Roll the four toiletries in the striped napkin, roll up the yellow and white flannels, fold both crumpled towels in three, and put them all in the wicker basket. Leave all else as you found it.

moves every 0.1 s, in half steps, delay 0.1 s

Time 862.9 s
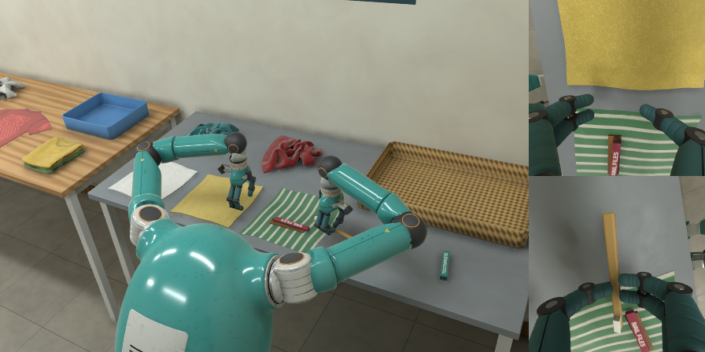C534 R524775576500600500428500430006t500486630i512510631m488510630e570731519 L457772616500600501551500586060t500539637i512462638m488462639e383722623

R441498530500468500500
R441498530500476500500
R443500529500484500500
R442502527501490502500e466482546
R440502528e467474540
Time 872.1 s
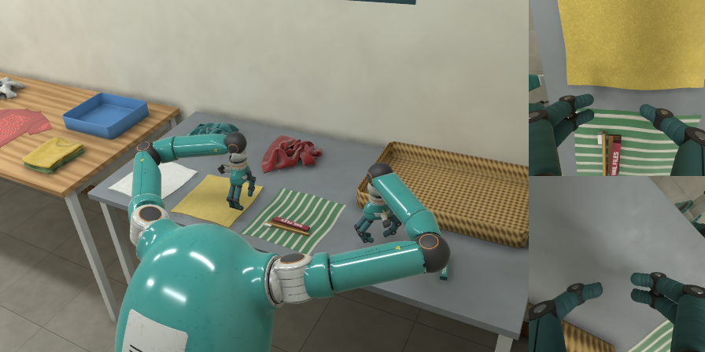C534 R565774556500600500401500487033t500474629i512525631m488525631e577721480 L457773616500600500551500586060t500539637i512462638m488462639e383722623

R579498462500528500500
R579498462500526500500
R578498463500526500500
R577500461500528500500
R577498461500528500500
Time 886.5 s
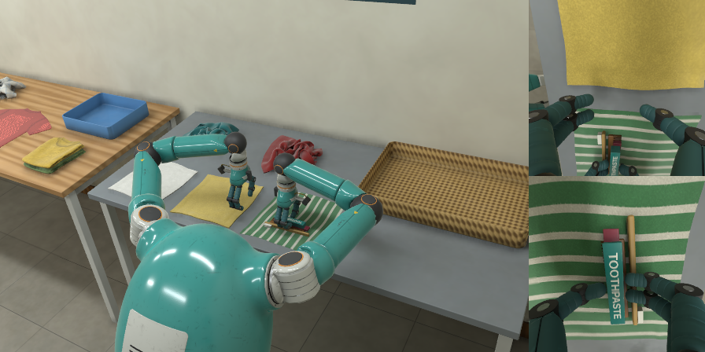C534 R494783596500600500448500415024t500478629i512519631m488519631e550736546 L457773616500600500551500586060t500539637i512462638m488462639e383722623

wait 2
Rt500498500i500503499m500503499
hold
Ri500502500m500502500
hold
R500498500t500497500i500503500m500503500
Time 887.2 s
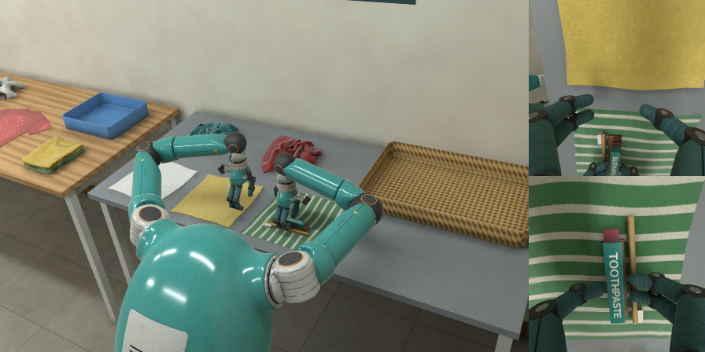C534 R494783596500600500448500415030t500476629i512523631m488523631e550736546 L457773616500600500551500586060t500539637i512462638m488462639e383722623

R500490500
R500480500t500496500i500504500m500504500
R500474500
R500472500499498498500t500496500i500504500m500504500
R501472497e498472501
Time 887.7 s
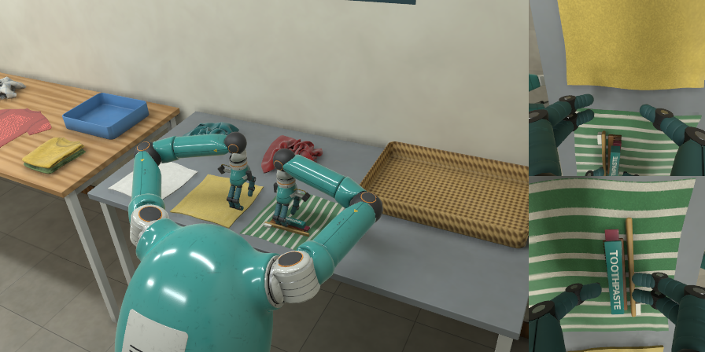C534 R494778596500600500448500414039t500472629i512527631m488527631e549733546 L457773616500600500551500586060t500539637i512462638m488462639e383722623

R503474489t500495500i500505500m500505500e506474494
R509482475e518484483
R514488463t500496502i500505503m500505503e527486474
R518492454500498500500e534478466
R519496451t500496506i500505506m500505506e535478463
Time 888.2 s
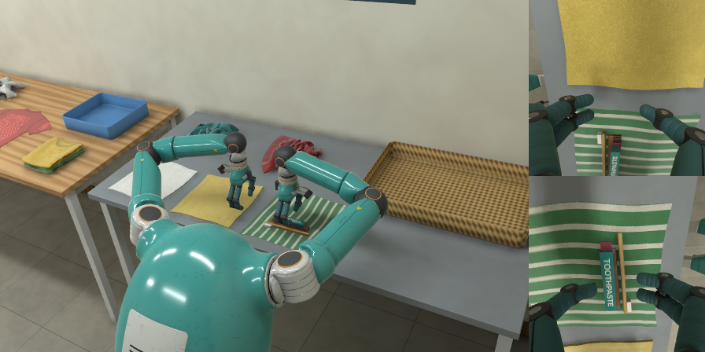C534 R497773588500600500449500414051t500466630i512534633m488534633e554727541 L457773616500600500551500586060t500539637i512462638m488462639e383722623

R518496449t500496505e531486465
R516494455t500496506i500503505m500503505e528490467
R515498465t500498503
R510498476500498500500
R505500488
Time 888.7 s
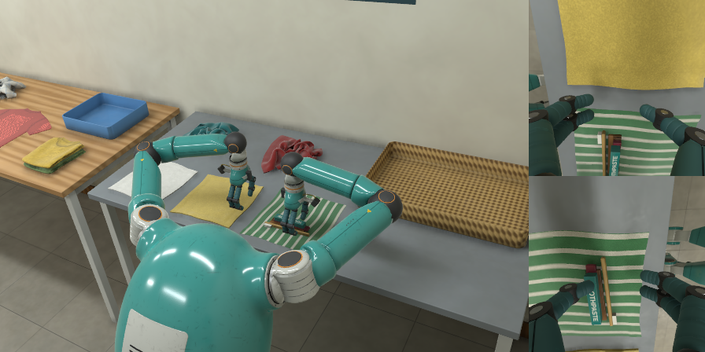C534 R501772577500600501450501413060t500461638i512538639m488538639e561725533 L457773616500600500551500586060t500539637i512462638m488462639e383722623

hold
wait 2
Rt500496503i500503502m500503502
Rt500485507i500512506m500512506
Rt500477509i500521508m500521508
Rt500471505i500527506m500527506
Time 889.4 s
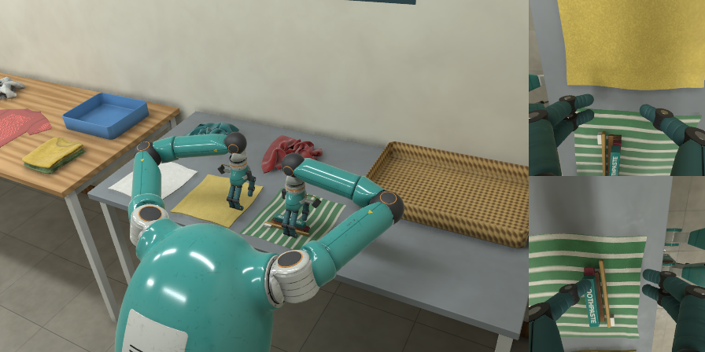C534 R501772577500600500450501413084t500448644i512550645m488550645e561725533 L457773616500600500551500586060t500539637i512462638m488462639e383722623

Rt500480502i500524502m500524502
hold
Rt500496500
Rt500496500i500502500m500502500
hold
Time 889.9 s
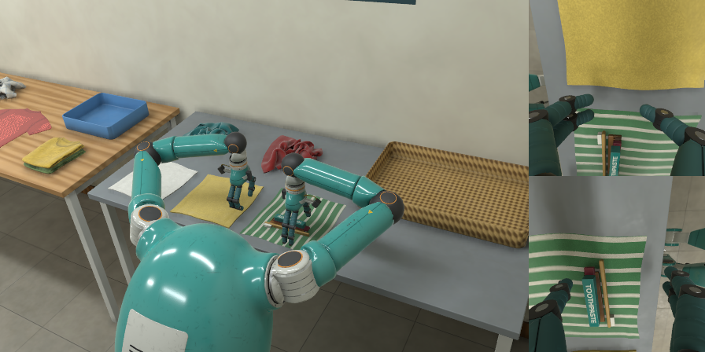C534 R501772577500600500450501413126t500427646i512574647m488574646e561725533 L457773616500600500551500586060t500539637i512462638m488462639e383722623

Lt500503502i500498502m500498502
Lt500512507i500489506m500489506
Lt500525509i500477508m500477508
Lt500530506i500471506m500471506
Lt500521502i500475502m500475502
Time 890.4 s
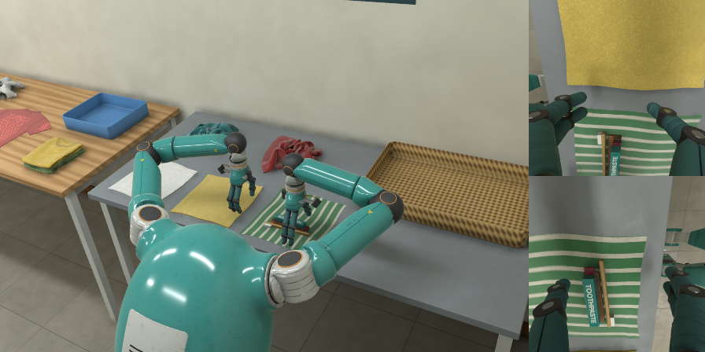C534 R501772577500600500450501413126t500424646i512574647m488574647e561725533 L457773616500600500551500586104t500562646i512441647m488441647e383722623

Lt500510500
Lt500505500
Lt500504499
Lt500503499
Rt500505500i500495500m500495500 L501500497t500496499i500506500m500506500
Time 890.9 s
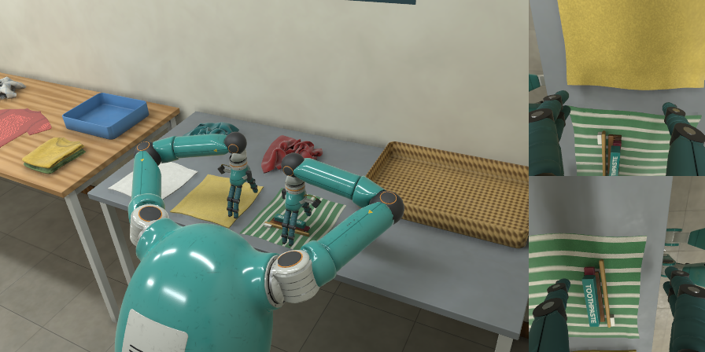C534 R501772577500600500450501413126t500424646i512574647m488574647e561725533 L457773616500600500551500586126t500575646i512426646m488426646e383722623

R499500498 L502500495t500495500
Rm500495500 L506500490t500495500i500506500m500505500
R498500496t500503499i500496499m500496499 L508500485t500496500i500504500m500504500
R498502496498500501500t500509500i500496500m500496500 L508500482t500496500i500506500m500505500
R497502495t500505500i500496500m500496500 L507500480m500505500
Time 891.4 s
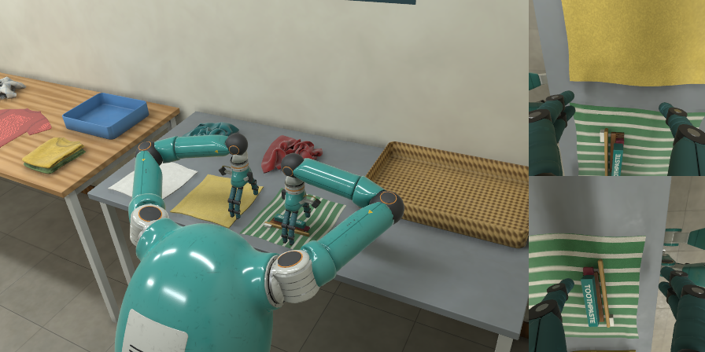C534 R501773577500600500450500413117t500432646i512566647m488566647e561725533 L459773613500600501551500586115t500567646i512435647m488435647e385722623

R497502495t500508500i500495500m500495500 L509500479t500494500i500505500m500505500
R497502495t500502500i500495500m500495500 L510500481498500501500t500497500i500505500m500505500
R498502496t500507499i500490500m500495500 L510502481t500491500i500505500m500505500
R498500496t500506499i500495500m500495500 L509502479t500495500i500505500m500505500
R498500496t500508500i500495500m500495500 L509500479t500492500i500505500m500505500
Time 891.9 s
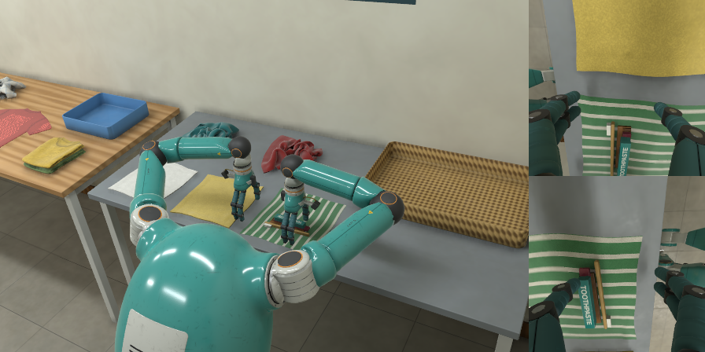C534 R500773576500600500450500413099t500442646i512557647m488559647e561725533 L461773608499600500551500586099t500559646i512443646m488442647e389722623

R497502495t500506500i500495500m500495500 L509500479t500494500i500505500m500505500
R497502495t500506500m500495500 L509500479t500493500i500505500m500505500
R498502496498502501500t500505500i500495500m500495500 L508500482t500494500i500505500m500505500
R498500496t500506500i500495500m500490500 L508502482t500493500i500506500m500505500
R498502496t500505500i500495500m500495500 L509502479i500506500m500505500
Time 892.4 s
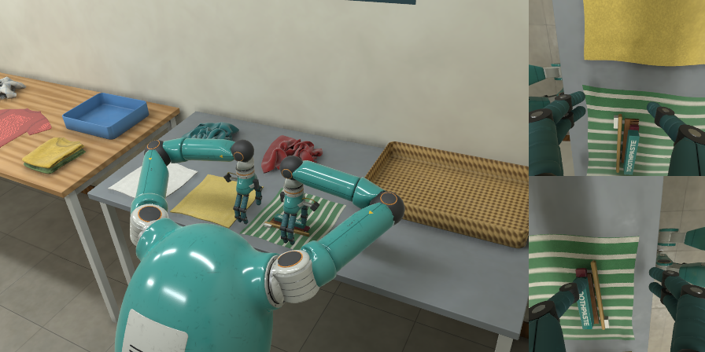C534 R499773574500600499449499414083t500451646i512551647m488551647e561725533 L463773602499600500551500586083t500549646i512450646m488449647e392722624

R497502495t500506500i500495500m500495500 L509500479t500493500i500505500m500505500
R497502495t500505500i500495500m500495500 L509500479498500501500i500505500m500505500
Rt500506500i500490500 L510500481t500494500i500505500m500505500
R498502496t500505500i500495500m500495500 L510500481t500495500i500505500m500505500
R498502496i500495500m500495500 L509500479i500505500m500510500
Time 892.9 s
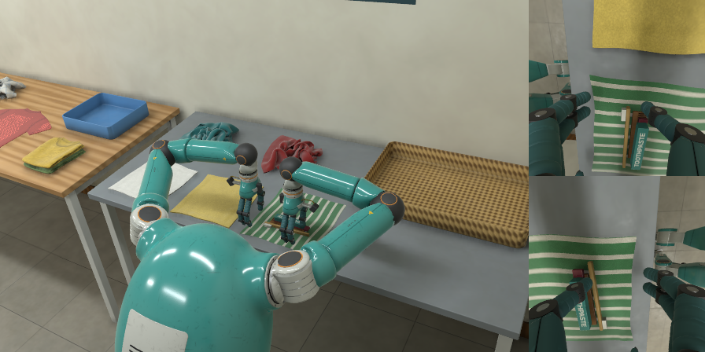C534 R499774573500600499450499414067t500459646i512542647m488544647e561726533 L466773597499600499551501586067t500541646i512457646m488456647e397722624

R498502496498500501500t500504500i500495500m500495500 L509502479t500496500i500505500m500505500
R498502496t500505500m500489500 L508502482t500495500i500506500m500510500
R498504496t500505500i500495500m500495500 L508502482t500495500m500505500
R498504496t500505500i500495500m500490500 L508504485t500495500i500510500m500505500
R498508496t500505500i500495500m500495500 L505508488t500495500i500505500m500505500
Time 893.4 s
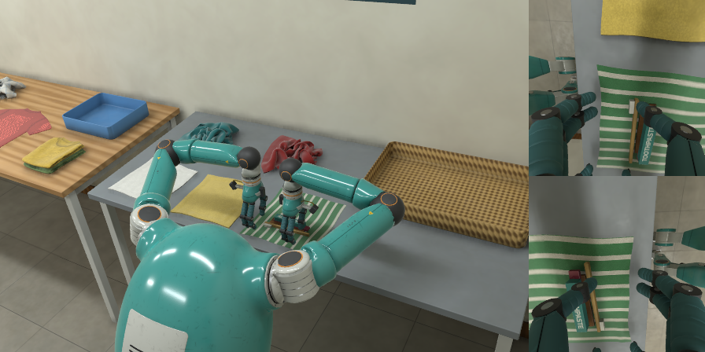C534 R498775572499600498450498414053t500465646i512536647m488534647e562726533 L468774592499600499551501586052t500535646i512465646m488466647e401723624

R498512496t500505500i500494500m500495500 L502514492497500499500t500495500i500505500m500505500
R499516498t500505500i500495500m500495500 L503516496t500494500i500505500m500505500
R500518500t500505500i500495500m500495500 L502518499500500500500t500494500m500505500
R500518500t500505500i500495500m500495500 L500518500t500494500i500505500m500505500
R499516498t500505500i500495500m500495500 L500516500t500495500i500505500m500505500
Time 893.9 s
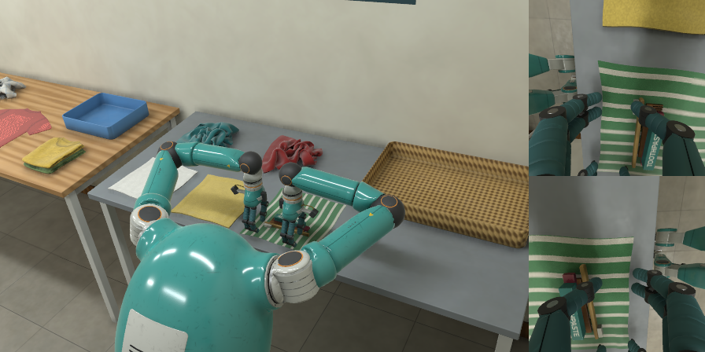C534 R498779572499600498450498414038t500472646i512529647m488527647e562729533 L469778591499600499551502586037t500527646i512473646m488473647e402725624

R500512500t500505500i500495500m500495500 L500512500i500505500m500505500
R500508500t500501500i500498500m500499500 L500508500t500498499i500501500m500501500
R500504500t500505498i500496499m500496499 Lt500492498i500504499m500505499
Rt500501500i500498500m500499500 Lt500499500i500502500m500501500
Rt500504499i500497499m500497499 Lm500501500
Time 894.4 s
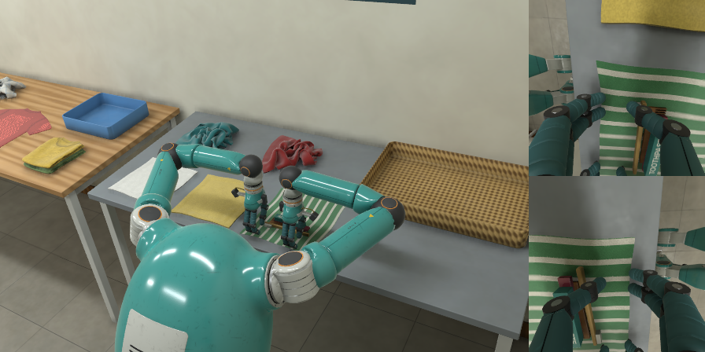C534 R498781572499600498450498414027t500478645i512523646m488522646e562730533 L469780591499600499551502586025t500520645i512478646m488478646e402726624

Rt500507499i500495499m500495499 Lt500504501
Rt500499500i500499500m500501500
Rt500497501m500502501 Lt500501500
L500502500
R500502500 L500504500
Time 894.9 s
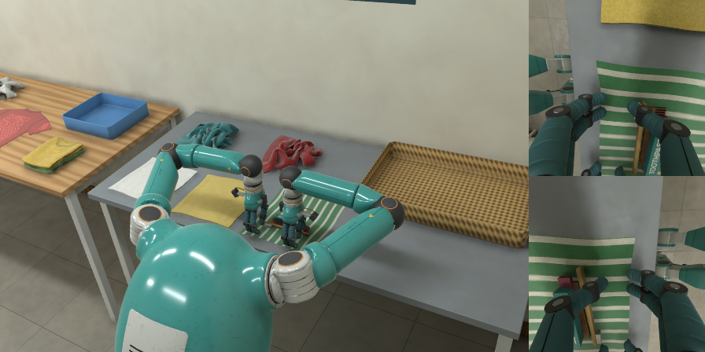C534 R498781572499600498450498414027t500478645i512521646m488522647e562730533 L469780591499600499551502586028t500523646i512478646m488478646e402726624

R500506500 L499506498
R500508500 L499506498
R500508500 L499508498
R500508500 L499510498
R500508500 L499508498
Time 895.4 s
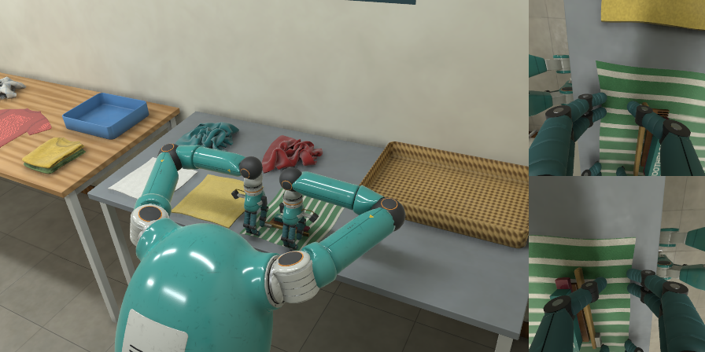C534 R498782572499600498450498414027t500477646i512521646m488522647e562731533 L468782590499600499551502586028t500523646i512478646m488478646e402727624

R500506500 L499506498500498500500
R500504500 L499504498
hold
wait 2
R500502500 L500502500
R500504500 L500504500
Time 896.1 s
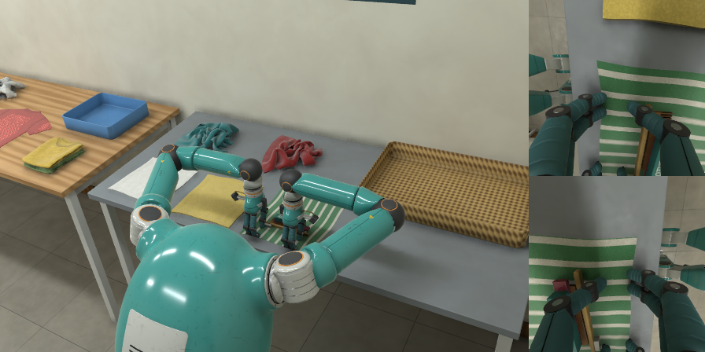C534 R498783572499600498450498414027t500477646i512521646m488522647e562731533 L468783590499600499550502587028t500523646i512478646m488478646e402728624

R500506500t500499500 L500506500
R500506500 L500508500
R500506500
hold
L500506500
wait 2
Rt500501500i500499500m500498500 Lt500499500i500501500m500501500
Rt500508498i500494499m500493498 L500504500t500492497i500506498m500507498
Rt500514495i500489497m500488496 Lt500485495i500511497m500512497
Rt500516494i500488496m500487496 Lt500483494i500513496m500513496
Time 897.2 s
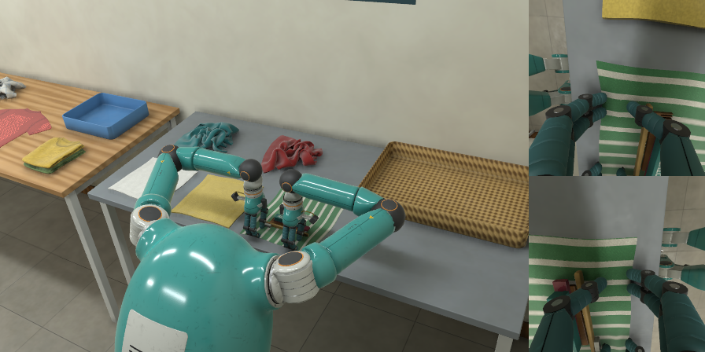C534 R498784572499600498450498414016t500483643i512517645m488516645e562732533 L468783590499600499550502587016t500516643i512483645m488483645e402728624

Rt500510497i500492498m500492498 L500504500t500490497i500509498
Rt500501501i500498501m500498501 Lt500497500i500504500m500503500
R500502500t500496503i500502502m500502502 L500502500t500503503i500499502m500499502
R500504500t500495503 L500504500t500505503i500497502m500497502
R500506500t500496503i500503502m500503502 Lt500505503i500497502m500497502
Rt500496503
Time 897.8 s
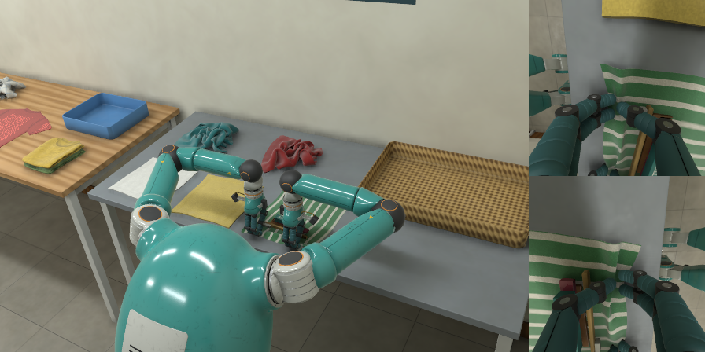C534 R498784572499600498450498414003t500490642i512510644m488510644e562732533 L468784590499600499550501587002t500509642i512491644m488490644e402728624

Ri500504502m500503502 Lt500504502i500497502m500497502
Rt500494503i500505502m500504502 L498506501t500505502i500495502m500495502
R500506500t500492503i500506502m500506502 Lt500508502i500493502m500493502
Rt500491503i500507502m500507502 Lt500509502i500492502m500492502
Rt500490503i500507502m500507502 L498506501t500509502i500492502m500492502
R503506501t500490502i500507501m500507501 Lt500508503i500492502m500493502
R502506499t500490503i500507502m500507502 L500504500t500508503i500492502m500492502
